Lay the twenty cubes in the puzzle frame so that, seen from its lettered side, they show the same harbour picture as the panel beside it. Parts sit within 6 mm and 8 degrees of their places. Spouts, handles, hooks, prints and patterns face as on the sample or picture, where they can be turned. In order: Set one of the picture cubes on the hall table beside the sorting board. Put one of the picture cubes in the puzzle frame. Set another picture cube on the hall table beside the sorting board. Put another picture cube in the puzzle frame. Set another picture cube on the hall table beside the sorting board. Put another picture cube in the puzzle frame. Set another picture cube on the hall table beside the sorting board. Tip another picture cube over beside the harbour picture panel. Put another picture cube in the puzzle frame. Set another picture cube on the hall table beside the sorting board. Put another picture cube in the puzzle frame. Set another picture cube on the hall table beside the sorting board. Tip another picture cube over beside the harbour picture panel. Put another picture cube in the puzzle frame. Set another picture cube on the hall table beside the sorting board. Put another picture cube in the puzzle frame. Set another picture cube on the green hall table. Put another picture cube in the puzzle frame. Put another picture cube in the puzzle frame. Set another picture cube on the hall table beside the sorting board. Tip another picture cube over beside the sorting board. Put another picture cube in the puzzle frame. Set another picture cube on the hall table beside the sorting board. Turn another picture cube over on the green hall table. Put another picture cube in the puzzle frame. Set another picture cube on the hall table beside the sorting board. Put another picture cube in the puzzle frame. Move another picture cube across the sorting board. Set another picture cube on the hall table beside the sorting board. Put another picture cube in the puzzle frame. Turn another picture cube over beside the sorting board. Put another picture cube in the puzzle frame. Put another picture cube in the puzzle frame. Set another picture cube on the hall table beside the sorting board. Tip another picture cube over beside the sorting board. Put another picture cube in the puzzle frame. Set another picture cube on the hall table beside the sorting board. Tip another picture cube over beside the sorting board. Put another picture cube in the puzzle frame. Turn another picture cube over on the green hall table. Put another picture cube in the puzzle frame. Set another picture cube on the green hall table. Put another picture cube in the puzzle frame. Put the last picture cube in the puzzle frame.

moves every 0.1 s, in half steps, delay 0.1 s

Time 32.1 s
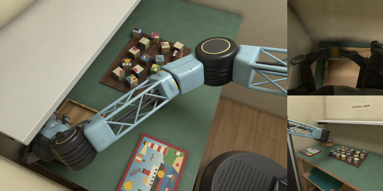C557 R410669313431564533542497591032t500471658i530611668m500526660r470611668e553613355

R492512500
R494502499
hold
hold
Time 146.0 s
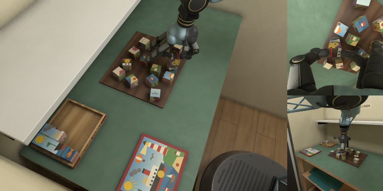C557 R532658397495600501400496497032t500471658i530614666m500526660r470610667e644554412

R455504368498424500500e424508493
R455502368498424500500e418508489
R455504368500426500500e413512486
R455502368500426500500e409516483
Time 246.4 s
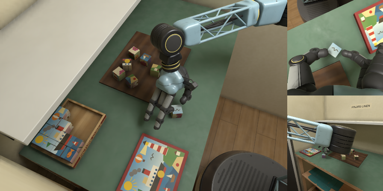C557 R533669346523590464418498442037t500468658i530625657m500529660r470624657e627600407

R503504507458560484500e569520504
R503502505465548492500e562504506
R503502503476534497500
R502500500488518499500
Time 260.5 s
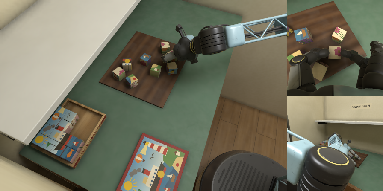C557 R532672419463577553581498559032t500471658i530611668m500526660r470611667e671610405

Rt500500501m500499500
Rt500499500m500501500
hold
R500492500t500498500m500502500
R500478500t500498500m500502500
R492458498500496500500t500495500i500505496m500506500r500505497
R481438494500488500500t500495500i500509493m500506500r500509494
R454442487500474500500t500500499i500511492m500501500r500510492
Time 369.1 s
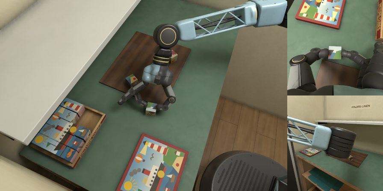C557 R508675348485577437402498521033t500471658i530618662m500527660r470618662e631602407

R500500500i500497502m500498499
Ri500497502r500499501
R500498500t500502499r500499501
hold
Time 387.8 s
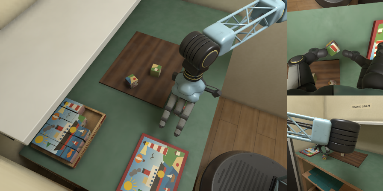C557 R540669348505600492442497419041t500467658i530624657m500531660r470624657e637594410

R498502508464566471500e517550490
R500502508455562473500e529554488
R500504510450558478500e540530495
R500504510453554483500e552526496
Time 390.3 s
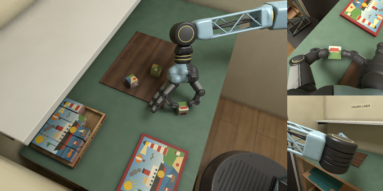C557 R539674349509577436401498484033t500470658i530622659m500526660r470622659e647606408

R500496500i500493505r500494504
R500494500t500502499i500493505r500494504e500506498
R500492500
R500488500r500497502
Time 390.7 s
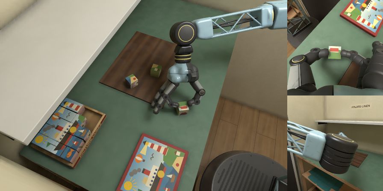C557 R539673350509577436401498484032t500470658i530614665m500526660r470614665e648606408

R500478500r500498502
R498464500500502500500
R484444498500510500500e503476507
R464430498500524500500e503476507
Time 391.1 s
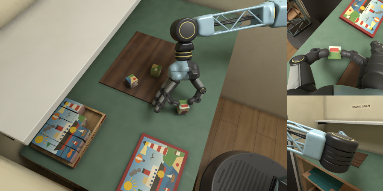C557 R539669350508577436401498485032t500471658i530611667m500526660r470611667e648604409

R429448496500546500500e499486504
R400476495500568500500e500500500
R387496492498578501500e499508498
R387500490500578502500e496504499
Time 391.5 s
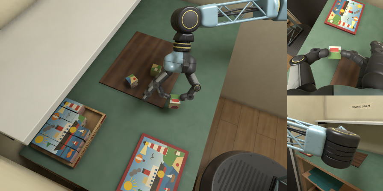C557 R526660349491577437401499513032t500471658i530611667m500526660r470611668e647601409

R397500491499570504500e485494501
R408500491499564504500e479490501
R415502493500558502500e472480504
R422502492501556502500e463480502
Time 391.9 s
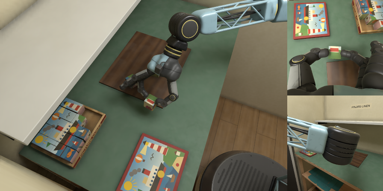C557 R505659347462577449419499558032t500471658i530611667m500526660r470611668e643599410

R424500491501552502500e460500497
R426500491501550502500e454510493
R426500491499550504500e447516490
R424500491500550502500e440520486
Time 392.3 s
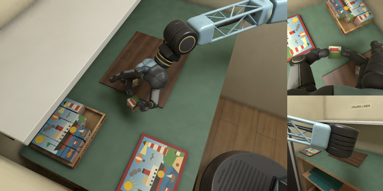C557 R489660346447577466445499583032t500471658i530611667m500526660r470611668e635598409

R426502491501550502500e431530480
R424502493502550500500e421520478
R424502491501550502500e414516474
R424500491501552502500e407522466
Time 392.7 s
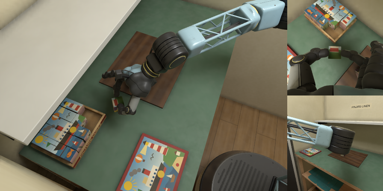C557 R474660345438577485475499597032t500471658i530611667m500526660r470611668e621602406

R422502490502552500500e401532457
R416502491502556500500
R410502489502558500500
R420502490502552500500
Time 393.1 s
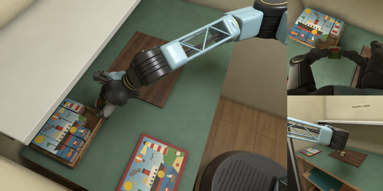C557 R458660344437577508511499599032t500471658i530611667m500526660r470611668e602606398

R436502491502542500500
R464502498501526502500
R484500498
R498500501502504500500
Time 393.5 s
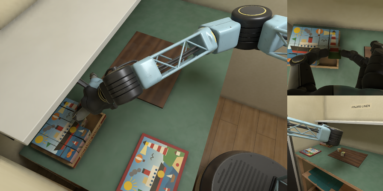C557 R445660343442577525538499592032t500471658i530611667m500526660r470611668e584607387

hold
R500502498502500500500
hold
R502500500
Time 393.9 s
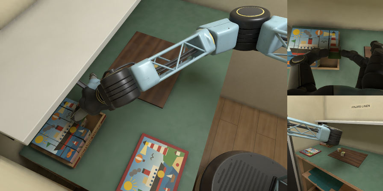C557 R445660343442577527540498592032t500471658i530611667m500526660r470611668e583607387

hold
hold
R498516500
R499532498e497504497
R497538495e493504494
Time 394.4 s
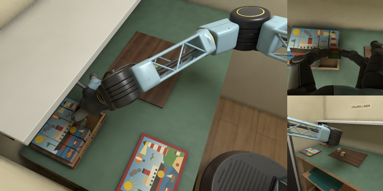C557 R445661343442576527540498592032t500471658i530611667m500526660r470611668e583608387

R495528497
R497524497
R498524500
R498522501e498500500
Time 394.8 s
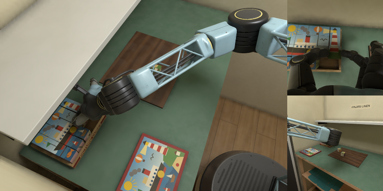C557 R444667342442576527540498592032t500471658i530611667m500526660r470611668e582609385

R498518501e494490501
R496510501e494488501
R496504501
R498502501
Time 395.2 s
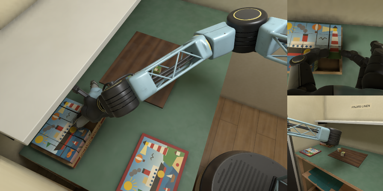C557 R443671342442576527540498592032t500471657i530611667m500526660r470611668e581608385

hold
hold
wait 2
Rt500501500m500498500
Rt500500499m500499500
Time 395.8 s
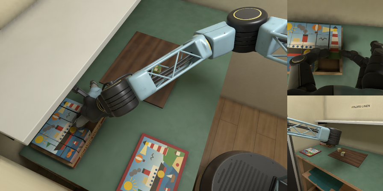C557 R443671343442576527540498592032t500471657i530611667m500526660r470611668e581608385

Rt500499500m500501500
R500500500
R500486500t500498501m500502500
R506468499499498498500m500502500
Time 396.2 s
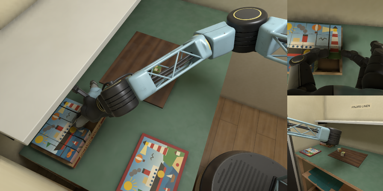C557 R443671343442576527540498592033t500471657i530611667m500527660r470611668e581608385

R536456496496492489500t500497501i500504497m500503500r500504497
R572456490493484478500t500498500i500509494r500509493e535458537
R604470485489476467500i500511492r500511492e546458541
R619486482487472460500t500499500i500509493r500509492e550462540
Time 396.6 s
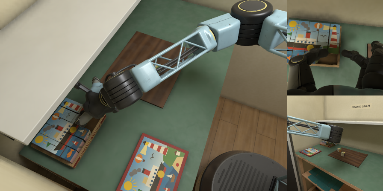C557 R450664342446581523535497594037t500468658i530614665m500529660r470614666e584602389

R626496480488470456500r500506495e545462535
R628498478490470455500i500504496r500504497e536462529
R630496479494468454500e528462523
R627498484496464454500e524462520
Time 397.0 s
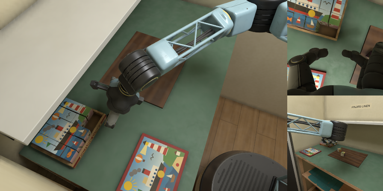C557 R475662338466594508515497599039t500468658i530621660m500530660r470624658e594595397

R615498500500450457500i500503497e521460517
R598498519503436462500r500501499e523458518
R573496538507424469500r500502498e519458515
R552496549507420477500i500503497e518460512
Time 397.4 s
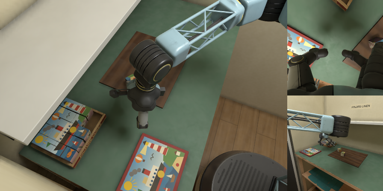C557 R498662337491600502482496598039t500467658i530620661m500530660r470623659e600588401

R533496559508420483500e522464513
R523498561507422489500e525464514
R516498563506422493500i500503497r500503497e524466512
R512496564505422495500e530470513
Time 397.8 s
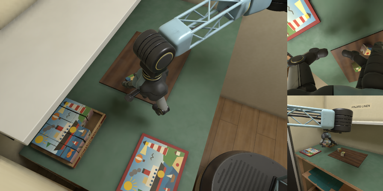C557 R506661348501600506433496574039t500467658i530619662m500530660r470623659e604580404

R509496566507422496500i500503497e536478514
R511498566507422497500i500503497e536478512
R512498564508422500500i500503497e540472513
R511496566508422500500e546472515
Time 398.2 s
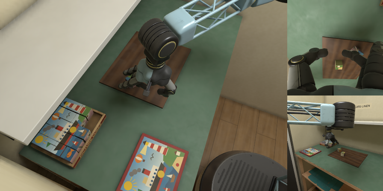C557 R509661361500600510404497528039t500467658i530617663m500530660r470622659e611575407

R512498562508422500500i500505496e548480515
R510494564506424501500e552482514
R510496562505426503500e556486513
R510496562505428503500i500505496e555492513
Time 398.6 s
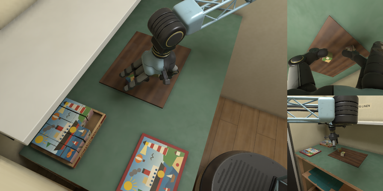C557 R511660374493599512404496474039t500467658i530618663m500530660r470622659e621571410

R511498560505430503500i500504496
R511498560505430503500e554496508
R511498558505430503500i500504496e546466507
R510506556503432505500i500503497e531436501
